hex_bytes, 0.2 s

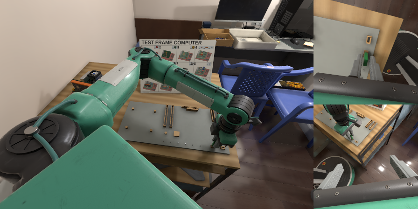R 474 286 106, -39 73 56, 80 -4 60, 110. L 243 521 267, 0 100 0, -13 0 -99, 18. Base. Head 40 47. Camera 571, 0 73 68, 100 0 0

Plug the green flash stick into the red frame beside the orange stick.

8008008008008008000008007FC81D800800800D69800800800800800
